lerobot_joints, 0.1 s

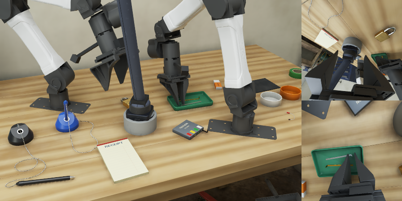R joints 56 18 113 65 83 20, 151 -97 19, -25 -15 -95, -58 81 2, 16. L joints 89 -31 129 54 76 -12, 30 92 121, -24 -45 -86, 95 -27 -12, 75. Camera -837 -247 572, 85 22 -48, 25 -97 0
{"right_j1.pos": 56.4, "right_j2.pos": 17.8, "right_j3.pos": 113.4, "right_j4.pos": 64.6, "right_j5.pos": 82.7, "right_j6.pos": 19.6, "right_grip.pos": 21, "left_j1.pos": 89.2, "left_j2.pos": -31.2, "left_j3.pos": 129.4, "left_j4.pos": 54.3, "left_j5.pos": 76.0, "left_j6.pos": -11.5, "left_grip.pos": 100}

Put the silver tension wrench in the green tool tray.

{"right_j1.pos": 56.3, "right_j2.pos": 17.6, "right_j3.pos": 113.3, "right_j4.pos": 65.2, "right_j5.pos": 82.7, "right_j6.pos": 19.5, "right_grip.pos": 21, "left_j1.pos": 89.2, "left_j2.pos": -31.2, "left_j3.pos": 129.4, "left_j4.pos": 54.3, "left_j5.pos": 76.0, "left_j6.pos": -11.5, "left_grip.pos": 100}
